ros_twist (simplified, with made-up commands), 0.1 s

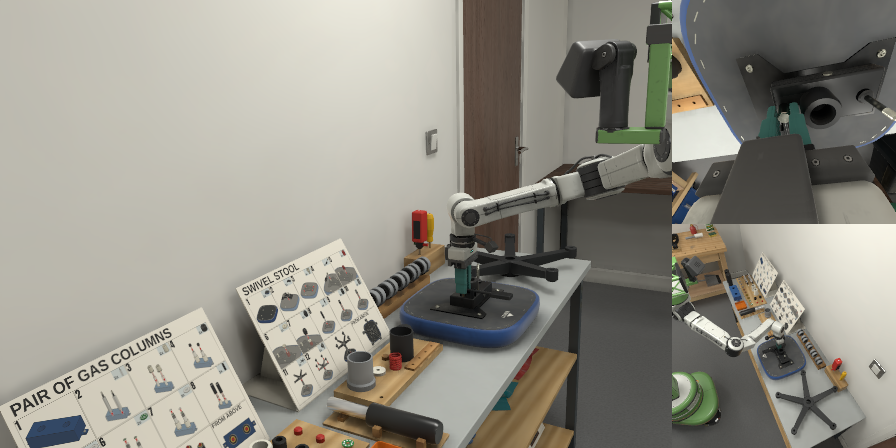R 854 -203 115, 0 0 -100, -2 -100 0, 18. Base. Camera 291 1295 729, 52 -81 -25, -85 -53 -6

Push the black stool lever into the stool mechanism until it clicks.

twist: {linear: {x: 0.000, y: 0.000, z: 0.000}, angular: {x: 0.00, y: 0.00, z: 0.00}}
gripper: {position: 0.032}
cmd_vel: {linear: {x: 0.000, y: 0.000}, angular: {z: 0.00}}
